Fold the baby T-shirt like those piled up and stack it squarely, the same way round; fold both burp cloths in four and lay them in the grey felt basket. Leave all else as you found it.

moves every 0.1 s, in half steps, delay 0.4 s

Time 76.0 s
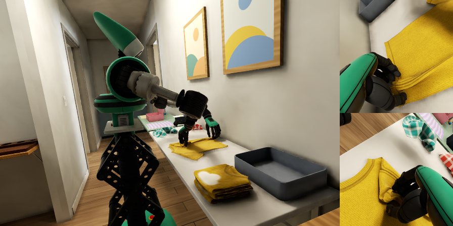C510 R513598512500600499457500590031t515524624i521570625m504569625r487570621l473572609e522523412 L564598535499600501463499593035t515478624i521428626m504428625r488429622l472426609e478530565

R507502479 L504500489
R507502479 L504500489
R505500478e499490485 L504500489
R506500477 L504500489
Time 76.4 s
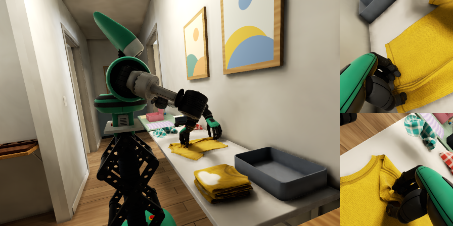C510 R514599507500600500457500590031t515524624i521570625m504569625r487570621l473572609e521522408 L565598532499600501463499593035t515478624i521428626m504428625r488429622l472426609e480529563

R507500479 L504500489
R508500477 L504500489
R508500477 L503500491
R508500477 L503500491
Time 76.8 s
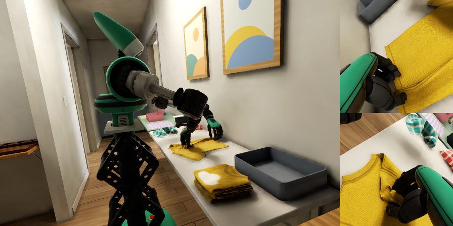C510 R516599502500600500457500590031t515524624i521570625m504570625r487570621l473572609e520521404 L566598529499600501463499593035t515478624i521428626m504428625r488429622l472426609e481529561

R505500478 L503498491
R506500477 L503498491
R506500477 L503500491
R508500477 L503500492
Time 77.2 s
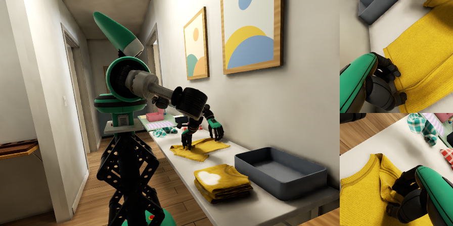C510 R518599497500600500457500590031t515524624i521570625m504570625r487570621l473572609e519520400 L567599527499600501463499593035t515478624i521428626m504428625r488429622l472426609e482529559

R506500481 L502500494
R504500487 L501500496
R503500492
hold
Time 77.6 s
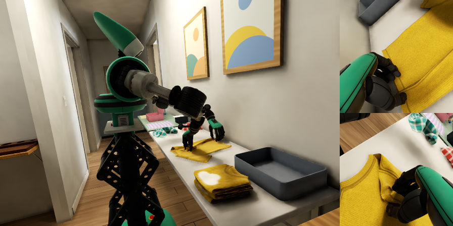C510 R519599492500600500457500590031t515524624i521570625m504570625r487570621l473572609e517519396 L568599525499600501463499593035t515478624i521428626m504428625r488429622l472426609e483529557

hold
hold
R501480496500502500500 L496482492499498497500
R505462491500506500500 L492464487e486498537
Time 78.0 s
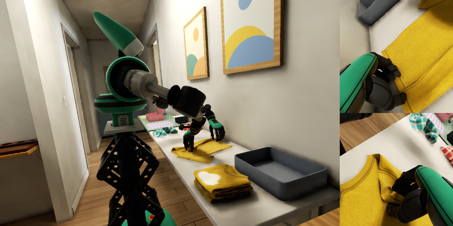C510 R520599490500600500457500590031t515524624i521570625m504570625r487570621l473572609e516518394 L568599524499600501463499593035t515478624i521428626m504428625r488429622l472426609e483529556

R512450483500510500500 L484452486
R518448477500514500500 L478450489498498499500
R529452470500516500500 L472454495498494499500
R539460464500514500500 L468458502499494502500
R549464459500514500500 L463464509499492502500
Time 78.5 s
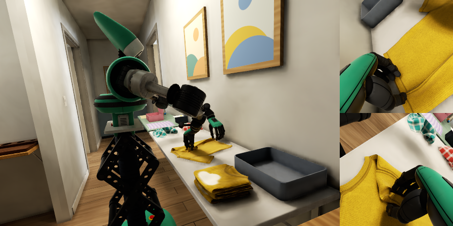C510 R520595489500600500459500591031t515524624i521570625m504570625r487570621l473572609e516516392 L567595523500600500462500593035t515478624i521428626m504428625r488429622l472426609e481529560

R557468454500516500500e484472472 L460470514500490500500
R568476447500518500500 L455476521500490500500
R573482444500516500500 L453480527497490501500
R564490452499512502500 L459488529497490501500
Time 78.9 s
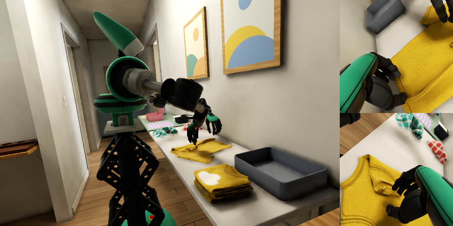C510 R527585482500600500469500595031t515524624i521570625m504570625r487570621l473572609e513511384 L562585522501600500459500591035t515478624i521428626m504428625r488429622l472426609e476528571

R550494464500510500500 L469496524499492502500
R528498480 L485500514
hold
hold
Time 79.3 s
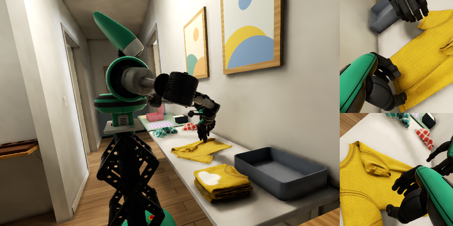C510 R541579471500600500481500598031t515524624i521570625m504570625r487570621l473572609e509506379 L552579526501600500452500588035t515478624i521428626m504428625r488429622l472426609e466528581

hold
R496502501 L488500485t500497500i500503500m500503500r500504500l500503500
R490506499500498500500 L476500469t500492500i500509500m500509500r500509500l500509500
R482510496499496502500 L463504454502500501500t500488500i500512500m500512500r500506500l500511500
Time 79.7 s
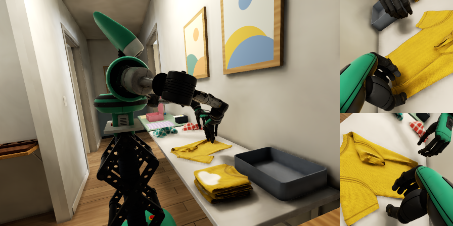C510 R548579466500600500485500599031t515524624i521570625m504569625r487570621l473572609e508505378 L548579529501600500449500586035t515478624i521428626m504428625r488429622l472426609e462528585

R478514497500496500500 L454506443t501491498i500505499m500503499r500505499l500506500
R473518499500496500500 L450510439501500503500t500501500i500502500m500502500r500503500e491506501
R471522499500496500500 L449514443t500498500i500502500m500502500r500504500l500502500
R469524498 L450514446501500503500t501490497i500507498m500504499
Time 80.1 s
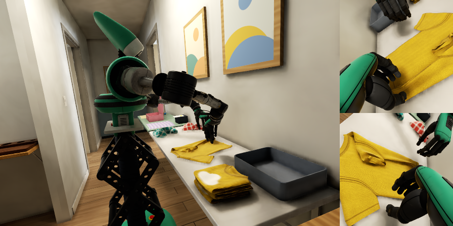C510 R547579466500600500485500599031t515524624i521570625m504569625r487570621l473572609e508505377 L546579526500600500449500586028t515475624i521432626m504432626r488433622l472430609e461529585

R466524499500498500500 L450518448501500503500t500500501i500502500m500502500
R460526500 L444526448503502503500t500499500i500501500m500501500
R456530500 L443534450506502502500t501489496i499506498m500504499
R464538501 L456544462504500501500t500500501i500499500m500501500
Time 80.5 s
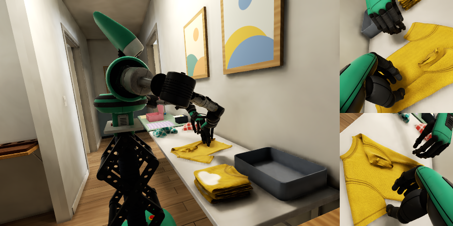C510 R541583466500600500482500598031t515524624i521570625m504569625r487570621l473572609e507506376 L535581514499600502449498586016t515469624i521438626m504438626r488438622l472437609e459531585

R477544501 L475552479t500496499i500502499m500501499
R489544501 L490552492t499507503i500496502m500498501
R498538499e509510511 L497542497
R500522500 L500524500
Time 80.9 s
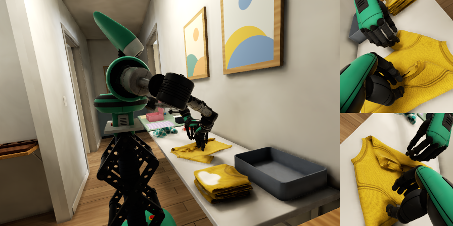C510 R533589466500600500481500598031t515524624i521570625m504569625r487570621l473572609e504507375 L523587503497600504449495586005t516462623i521443625m504441625r488440622l472439609e457535583

hold
Lt500501500
hold
hold
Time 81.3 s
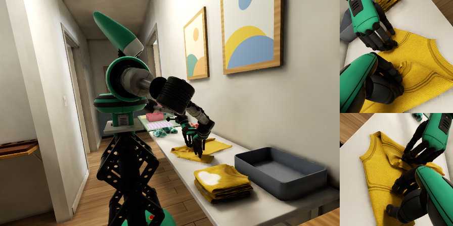C510 R530599466500600500481500598031t515524624i521570625m504569625r487570621l473572609e505510376 L520598500497600505449494586007t515464624i521442625m504441625r488440622l472439609e455539581

R500500500
R500502500 L500502500
R500504500 L500504500
L500504500
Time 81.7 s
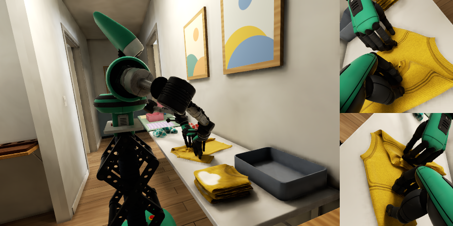C510 R530599466500600500481500598031t515524624i521570625m504569625r487570621l473572609e505510377 L520599500497600505449494586010t515466625i521441626m504441625r488440622l472439609e455539581

R500502500 L500504500
R500504500
L499502502
L499504502
R500504500t499501500 L500504500
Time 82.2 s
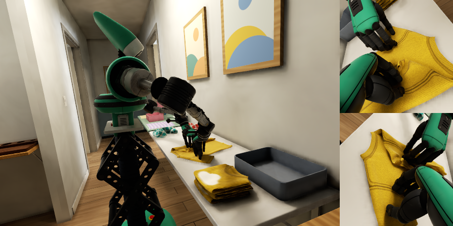C510 R530600466500600500481500598031t515524624i521570625m504569625r487570621l473572609e506511377 L520599500497600505449494586010t515466625i521441626m504441625r488440622l472439609e454539580

hold
Li501499500
hold
hold
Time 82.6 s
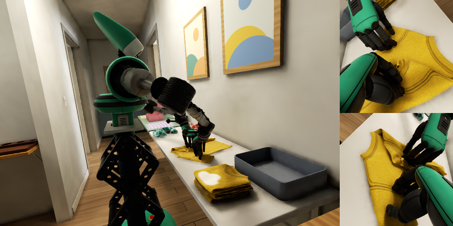C510 R530600466500600500481500598030t516524624i521569625m504569625r487570621l473572609e506511377 L520600500497600505449495586010t515466625i521441626m504441625r488440622l472439609e454540580

Rt500501501 Lt500505500i500493500m500494500r500495500l500495500
R501502498 Lt500513499i500486499m500487499r500491500l500491500
Lt500520499i500479498m500481499r500485500l500486500
R500502500m500501501 Lt500526498i500474498m500476499r500483500l500485500
Ri500500501 Lt500527498i500473498m500474499r500487500l500483500
Lt500521497i500479498m500479498r500489500
Rt500500499 L500502500t500503501i500487499m500486499
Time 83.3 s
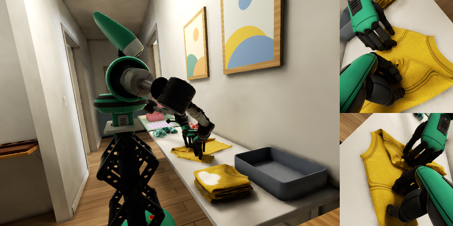C510 R530600466500600500481500598029t515525625i521569625m504569625r487570621l473572609e506511377 L520600500497600505449495586019t515470624i521437625m504436625r488436622l472434609e454540580

Rt500499499m499501500 Lt500492502i500496500m500494500
R499500497i500501500 Li500502501m500500501
Lt500494501i500506502m500503502
R500502500i500501499 Li500507502m500505502
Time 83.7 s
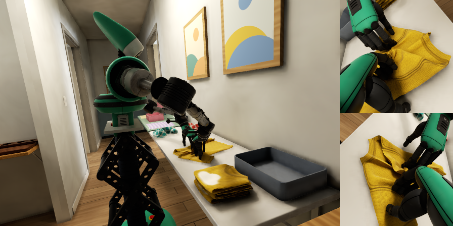C510 R530600466500600500481500598029t515525625i521569626m504569626r487570621l473572609e506511377 L520600500497600505449495586079t515500622i521406622m504407623r488418622l472414609e454540580

Rm501500500 Li500508502m500507502
R500502500 Li500508502m500508502
Rm501500500 Li500508502m500507502
Li500507501m500506501
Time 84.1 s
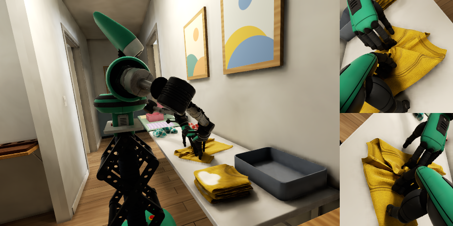C510 R530600466500600500481500598030t515524624i521569626m503570626r487570621l473572609e505511377 L520600500497600504449495586074t515493624i521403623m504404623r488414622l472412609e454540580

Li500506501m500505501
R500502500i501500500 L499504502i500504500
Rt500503500m500499500r500496500l500495500 Lm499503500
Rt501507499i500497500m500498500r500495500 L499502502
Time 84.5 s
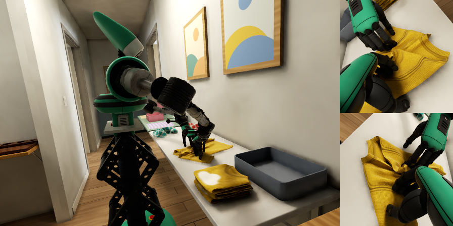C510 R530600466500600500481500598030t515524624i521570625m504570625r487570621l473572609e506511377 L520600500498600504449495586066t515492624i521412625m504411625r488414622l472412609e454540580

Rt501511498i499495499m500497499 Lm500501500
Rr500497500l500498500 Lm500499500
Rt500503500i500498500m500498500r500497500l500498500
Rt499498501l500497500 Li500500499
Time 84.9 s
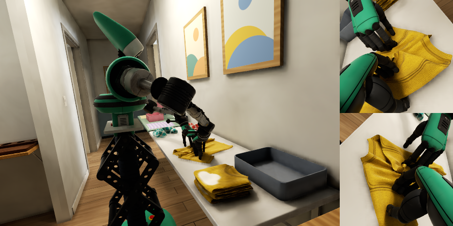C510 R530600466500600500481500598030t515524624i522569625m504569625r487569621l473571609e506511377 L520600500498600504449495586061t515492625i521416626m504416626r488414622l472412609e454540580

Rt499497501i500501501r500498500 Lm500499500
R500502500r500498500l500498500 Li500499500m500498500
Rt500498500m500499500r500498500l500498500
hold
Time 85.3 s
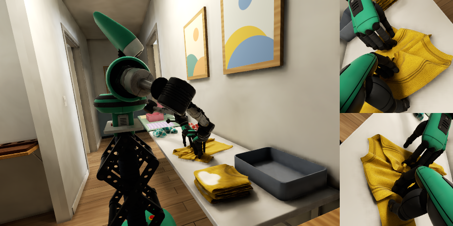C510 R530601466500600500481500598016t516534623i521565624m504566624r487564621l473566609e506511377 L520600500498600504449495586061t515492625i521417626m504416626r488414622l472412609e454540580

Li500499500m500498500
Rt500498501
hold
Lm501498500
Li500499500
Rr500499500
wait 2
L499502502
L498502506m499499501
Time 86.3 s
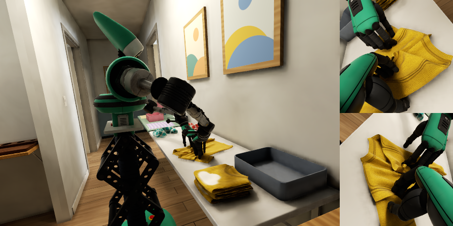C510 R530600466500600500481500598019t515530624i521565625m504565625r487560621l473562609e506511377 L520600500497600505449495586063t515492625i521415625m505414625r488414622l472412609e454540580

R500500500 L495502509
L494502513m499500500
R500502500 L492502516m500501500
Rl500499500 L491502516501500503500
L491502516m500502500
L491502516
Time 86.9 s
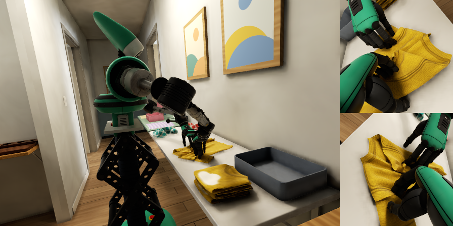C510 R530600466500600500481500598020t515530624i521565625m504565625r487560621l473562609e506511377 L519600501498600504449495586064t515492625i521414625m504413626r488414622l472412609e453539581

L492502516i500501500
L492500518
L491502516
L491502516i500502500
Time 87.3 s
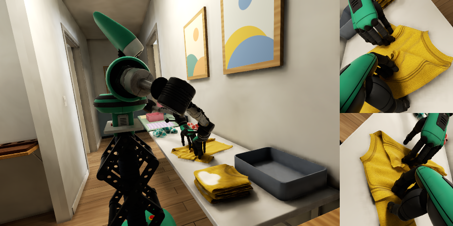C510 R530600466500600500481500598020t515530624i521565625m504565625r487560621l473562609e506511377 L518600504497600505449495586063t515492625i521414625m504414625r488414622l472412609e451538583

L491502514
L494502513m501501500
hold
L499502504
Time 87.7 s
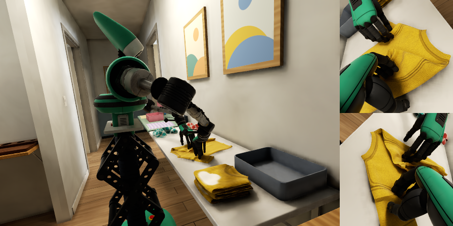C510 R530600466500600500481500598020t515530624i521565625m504565625r487560621l473561609e506511377 L516600507497600505449494586063t515492625i521414625m504414625r488414622l472412609e449537586

hold
Lm500502501
hold
L499502502
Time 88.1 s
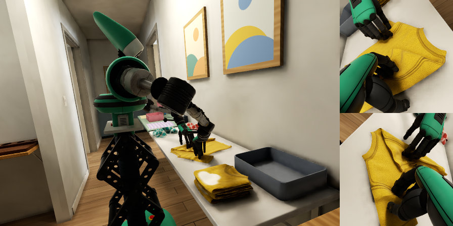C510 R530600466500600500481500598020t515530624i521566625m504565625r487560621l473561609e506511377 L515600510497600505449494586063t515492625i521414625m504414625r488414622l472412609e447536587

R497502503 L498502506502502501500m499502500
R494502506500502500500 L496502511502504501500
R492500512500506500500 L496502518502504501500
R489502513500506500500 L498502520500504500500
R489502513500506500500 L497500522500504500500
R489500513i500499500 L495500522502506501500m500502499
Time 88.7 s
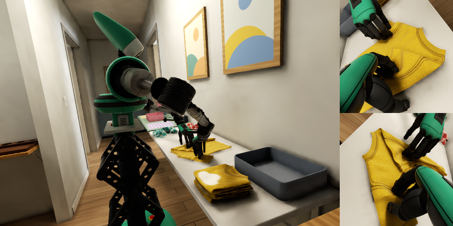C510 R529600466500600500481500598021t515529624i521566625m504565625r487560621l473561609e506511377 L514600510497600505450494586062t515492625i521415625m504414626r488414622l472412609e447536588

R489502513500504500500 L496502520502506501500
R489502513500506500500 L496500518500506500500
R489500513500506500500 L498500520499504502500
R489500513500506500500 L498500520500504500500
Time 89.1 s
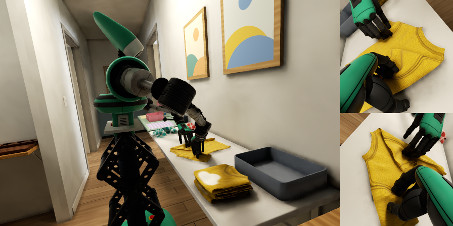C510 R527600469500600500485500599021t515529624i521566625m504565625r487560621l473561609e506511377 L513600514498600505453494588062t515492625i521415625m504415626r488414622l472412609e445534590

R489502513500506500500 L496500520500506500500m500500501
R492502512 L497500516m500499501
R493500508500504500500 L498500514502504501500
R496500505 L499500510
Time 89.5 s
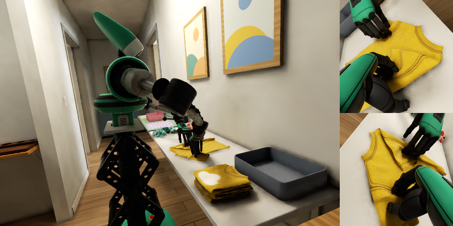C510 R525600472500600500489500599021t515529624i521565625m504565625r487560621l473561609e506512378 L513600519497600505457494590061t515492625i521415625m504416625r488414622l472412609e444533592

Lm501500500
hold
hold
hold
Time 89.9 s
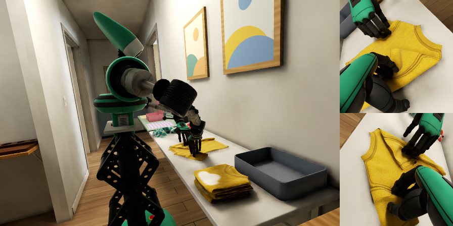C510 R524600474500600500493500600021t515529624i521565625m504565625r487560621l473561609e507513379 L512600522498600506460494591062t515492625i521415625m504415626r488414622l472412609e442531593

hold
R500482500 L500484500i500500501
R500464500 L500464500
R502454501t500497500i500502500m500503501r500508500l500508500 L500454500m499500499
R504454499t500495500i500504500m500505501r500510500l500510500 L496454499i500500499m499500500
R518458496 L496460501498498499500
R534464492 L492466504498496499500
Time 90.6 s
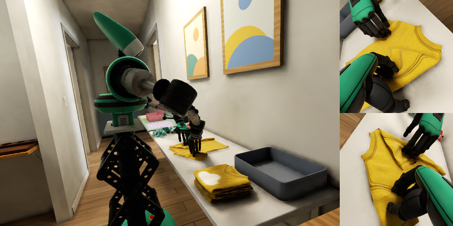C510 R524599474500600500492500600021t515529624i521565625m504565625r487560621l473561609e507512378 L512598522497600506460494591062t515492625i521415626m505415626r488414622l472412609e442531594

R552470490499498502500 L488472504496494499500
R566474486 L484478505496492499500
R579480484500498500500 L480484508496490499500
R587486480 L479486508494488498500
